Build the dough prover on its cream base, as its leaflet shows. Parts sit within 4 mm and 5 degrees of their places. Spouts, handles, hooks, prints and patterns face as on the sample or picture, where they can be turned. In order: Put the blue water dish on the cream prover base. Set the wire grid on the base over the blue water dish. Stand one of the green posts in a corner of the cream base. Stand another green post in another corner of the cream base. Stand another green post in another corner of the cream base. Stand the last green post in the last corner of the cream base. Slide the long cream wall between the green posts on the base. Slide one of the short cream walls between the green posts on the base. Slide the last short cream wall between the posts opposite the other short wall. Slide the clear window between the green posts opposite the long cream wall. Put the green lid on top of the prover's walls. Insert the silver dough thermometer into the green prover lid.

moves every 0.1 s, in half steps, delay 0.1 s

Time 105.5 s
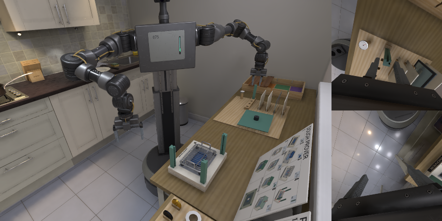C528 R444637431500600500599500513110e391546449 L671636589500600500589500454040e629531615

L500554500
L499540502503500499500
L500526500
L498512499
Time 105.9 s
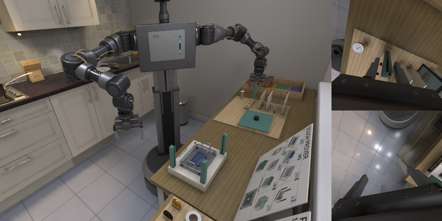C528 R444637431500600500599500513110e392545449 L671645589500600501589500454040e631536614

hold
hold
L500500500498500499469
hold
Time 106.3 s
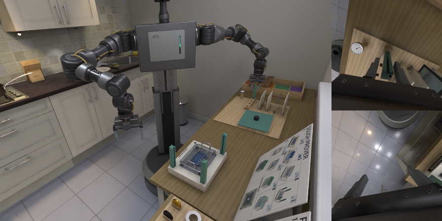C528 R444637431500600500599500513110e392545449 L671646589500600500589500454040e631537614

hold
hold
hold
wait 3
L500488500
